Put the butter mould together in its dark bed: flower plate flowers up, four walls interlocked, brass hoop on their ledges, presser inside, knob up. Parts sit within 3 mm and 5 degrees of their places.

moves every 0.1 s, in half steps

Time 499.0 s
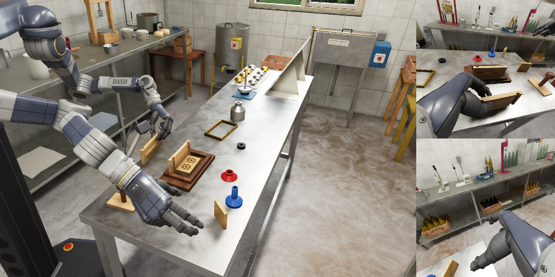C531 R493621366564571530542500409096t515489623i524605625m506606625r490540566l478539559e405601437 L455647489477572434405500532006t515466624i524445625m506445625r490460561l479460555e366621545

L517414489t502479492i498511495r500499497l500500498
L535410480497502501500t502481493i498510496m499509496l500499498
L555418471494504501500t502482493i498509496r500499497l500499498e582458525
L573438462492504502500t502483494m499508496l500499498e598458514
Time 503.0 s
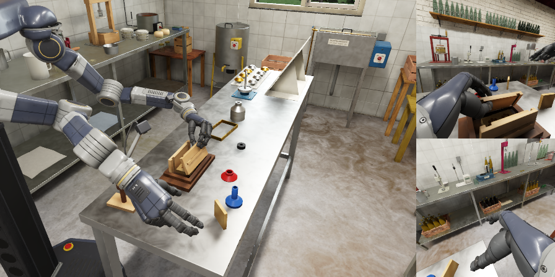C531 R493621366564571530542500409096t515489623i524605625m506606625r490540566l478539559e405602437 L496644469496561421418543538007t516467624i524445625m506445625r490457556l478458551e402621529

Lt502483494
hold
hold
L497502498500496500500
L496504499500494500500
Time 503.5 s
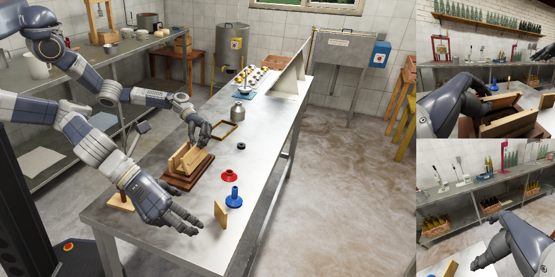C531 R493621366564571530542500409096t515489623i524605625m506606625r490540566l478539559e405602437 L496645469497561421417543536007t516466624i524444625m506444625r490457556l478458551e401622529

L496504499500494500500t502482494i498510496m499507497
L497502501
L497506501
L496508499
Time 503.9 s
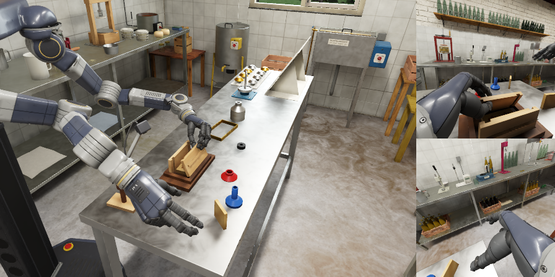C531 R493621366564571530542500409096t515489623i524605625m506606625r490540566l478539559e405602437 L496646469499561421417543534007t515466624i524445625m506444625r490457556l478458551e400623529

L494506498501500503500
L493504500501500506500
L496500499503500509500
L501498498506500513500
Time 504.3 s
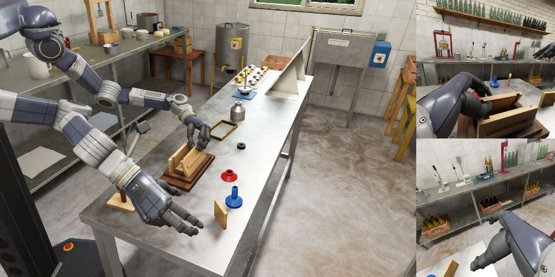C531 R493621366564571530542500409096t515489623i524605625m506606625r490540566l478539559e405602437 L495647469496562422414538535007t515466624i524445625m506444625r490457556l478458551e400623529

L507496497509500515500
L506498494509500515500
L507498493507500514500
L507498493506500516500
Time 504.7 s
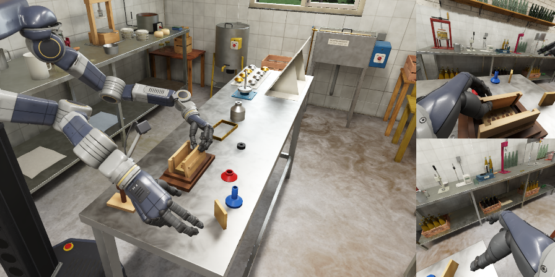C531 R493621366564571530542500409096t515489623i524605625m506606625r490540566l478539559e405602437 L497648468488566425411525537007t515466624i524445625m506444625r490457556l478458551e404619531

L506496494506500516500
L506496494507500514500
L506500494509500515500t503483494e530472505
L506502494507500514500e531472501
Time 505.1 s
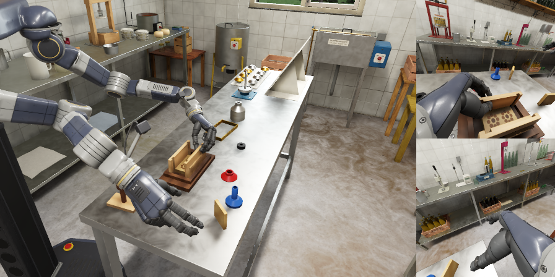C531 R493621366564571530542500409096t515489623i524605625m506606625r490540566l478539559e405602437 L499648468480568429408512538007t515466624i524445625m506444625r490457556l478458551e410614533

L505506496507500512500
L503510495503500509500
hold
hold
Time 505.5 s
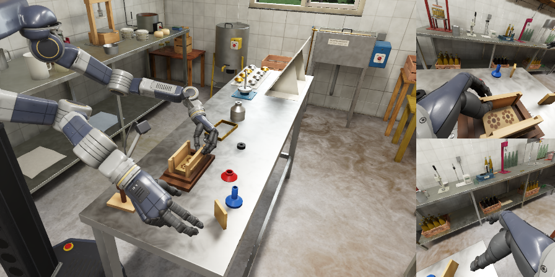C531 R493621366564571530542500409096t515489623i524605625m506606625r490540566l478539559e405601437 L500649467476568431408506538007t515466624i524445625m506445625r490457556l478458551e413611532

hold
L498502499t502491497i498505498m500503499
Lt501500500i500500501m500501500
Lt500502500i500499500m500498500
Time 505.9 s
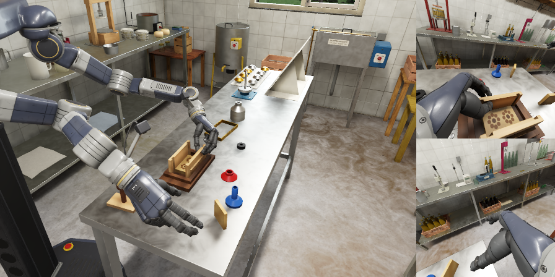C531 R493621366564571530542500409096t515489623i524605625m506606625r490540566l478539559e405601437 L500649467476568431408507538009t516468624i524443626m506444625r490457556l478458551e413611532

Lt500503500i501497500m500497500
L497500498t500503500i500496499m500495500
L497494498t500507500i501490500m500488501r500501502l500501501
L496478499t500507500i500489500m500484500r500503503l501503503
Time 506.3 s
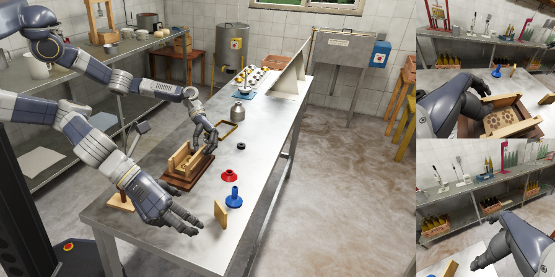C531 R493621366564571530542500409096t515489623i524605625m506606625r490540566l478539559e405601437 L500649467476568431408506538022t516473624i525437625m506436625r490458557l478459551e413611532

L498458496500498500500m500489500r500502506l500501504
L502452475502490501500m500496500r500501504l501501503
L507456449502482501500i499498500r500500503l500499504
L513472422503472502500m500501500r500500502l501501504e513488499
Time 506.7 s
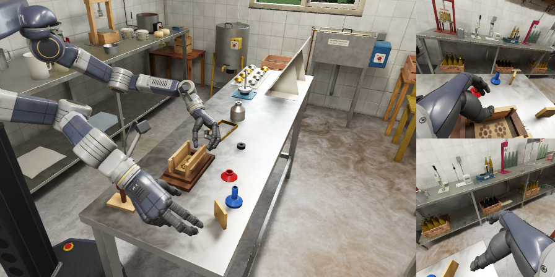C531 R493621366564571530542500409096t515489623i524605625m506606625r490540566l478539559e405601437 L501640460482569429404505529032t515477624i524430625m506429625r490460562l478460556e413609534

L516488403503466502500r500500502l501501504e524480492
L515494397503464502500r500500502e531486475
L513496401502464501500r500500502l500500501e530500455
L514498402502464501500r500500502e532508437
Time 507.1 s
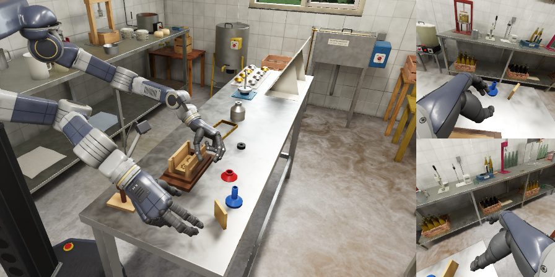C531 R493621366564571530542500409096t515489623i524605625m506606625r490540566l478539559e405601437 L506639438500570429400503503033t515477624i524430625m506429625r490460565l479461559e419607529

L516500400502464501500
L517502398501462503500
R498498499 L518504397501460503500
L518512400502460504500e525500378
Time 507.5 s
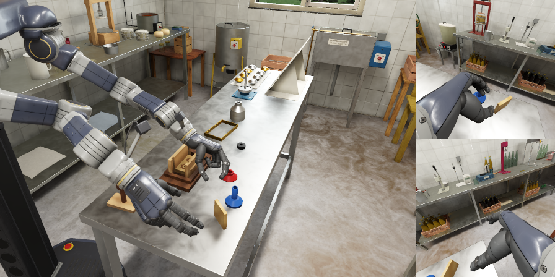C531 R493621366564571530542500409096t515489623i524605625m506606625r490540566l478539559e405601437 L510640416518571432403501476033t515477624i524430625m506429625r490460565l479461559e424611508

L518516404502460504500e524482377
L513518425502468501500e516478396
L506524451502478501500
L503518478
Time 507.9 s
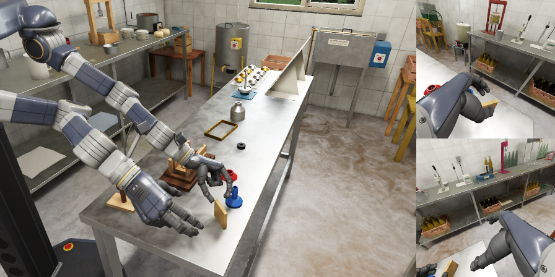C531 R493621365564571530542500409096t515489623i524605625m506606625r490540566l478539559e405601437 L513645401529572437409500458033t515477624i524430625m506429625r490460565l479461559e428607487

L501506496
L499500504500498500500
hold
hold
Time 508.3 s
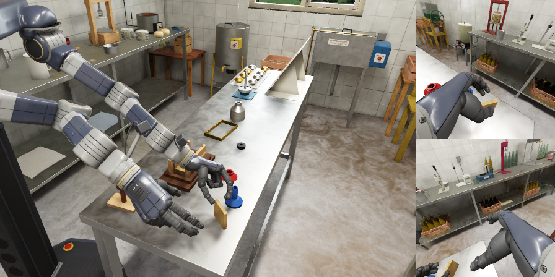C531 R493621366564571530542500409096t515489623i524605625m506606625r490540566l478539559e405601437 L514645401530572437410500457033t515477624i524430625m506429625r490460565l479461559e427607485

hold
hold
hold
hold
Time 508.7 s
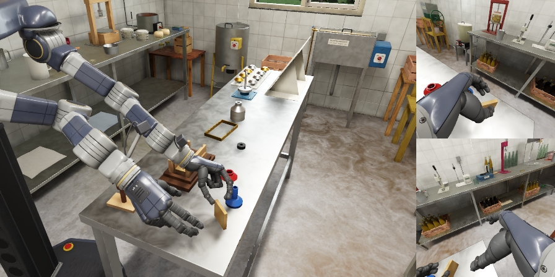C531 R493621366564571530542500409096t515489623i524605625m506606625r490540566l478539559e405601437 L514645401530572437410500457033t515477624i524430625m506429625r490460565l479461559e427607485

hold
L499498502
hold
L498498503
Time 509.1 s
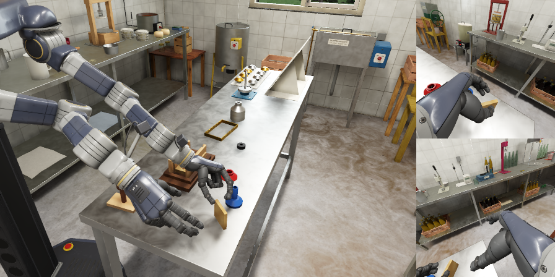C531 R493621366564571530542500409096t515489623i524605625m506606625r490540566l478539559e405601437 L514645401530572437410500457033t515477624i524430625m506429625r490460565l479461559e427607485

hold
hold
hold
L499518502
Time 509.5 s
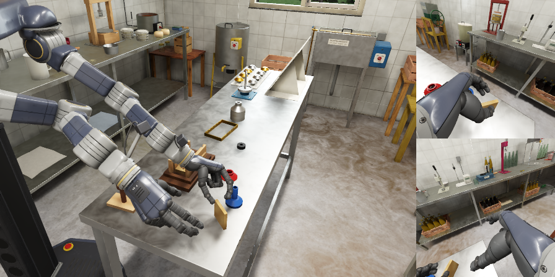C531 R493621366564571530542500409096t515489623i524605625m506606625r490540566l478539559e405601437 L514645402530572437410500457033t515477624i524430625m506429625r490460565l479461559e427607486

L499536502
L499538502
L497530501
L497516501
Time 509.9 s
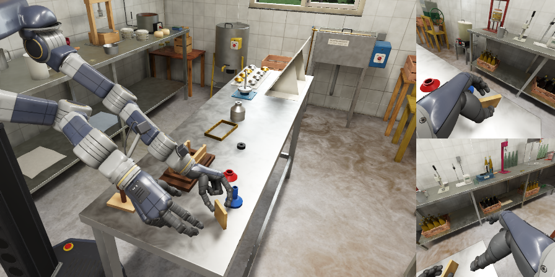C531 R493621366564571530542500409096t515489623i524605625m506606625r490540566l478539559e405601437 L514653402530572437410500457033t515477624i524430625m506429625r490460565l479461559e426609484

L497504501
hold
hold
hold
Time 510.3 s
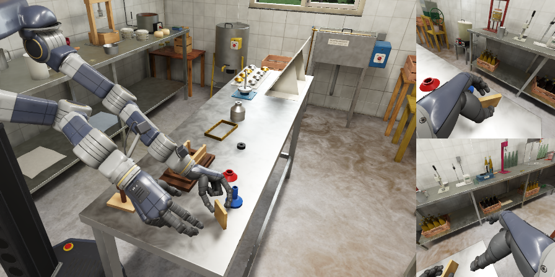C531 R493621366564571530542500409096t515489623i524605625m506606625r490540566l478539559e405601437 L514653402530572437410500457033t515477624i524430625m506429625r490460565l479461559e426609483

hold
Lt500501500
Lt500497500i500504500m500504500
hold
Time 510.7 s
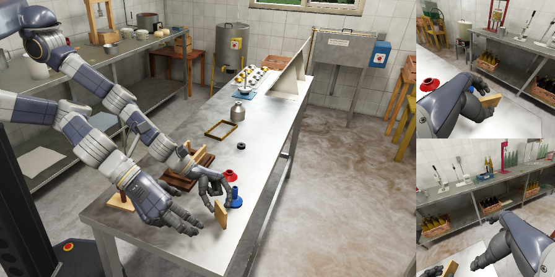C531 R493621366564571530542500409096t515489623i524605625m506606625r490540566l478539559e405601437 L514653402530572437410500457030t516476624i524431625m506431625r490460565l479461559e426609483

Li500504500m500504500
Lt499497500i500504500m501504500
Li500504500m501504500
Lt500498500i500505500m500504500
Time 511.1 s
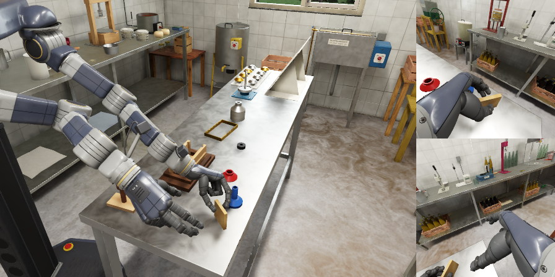C531 R493621366564571530542500409096t515489623i524605625m506606625r490540566l478539559e405601437 L514653402530572437410500457021t515473624i524436625m507436625r490460565l479461559e426609483

Lt500497500i500505500m500505500
Li500505500m500505500
Lt500497500i500505500m500505500
Lt500497500i500504500m500504500
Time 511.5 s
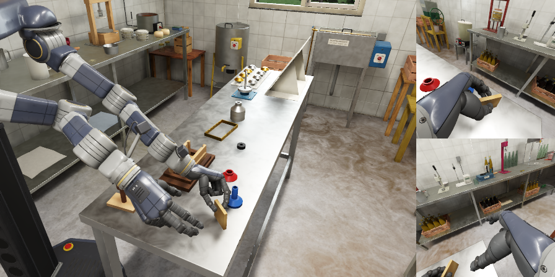C531 R493621366564571530542500409096t515489623i524605625m506606625r490540566l478539559e405601437 L514653402530572437410500457013t515470624i524443625m506442625r490460565l479461559e426609483

Lt500497500m500503500
Lt500497500
Lt500497500
Lt500501500
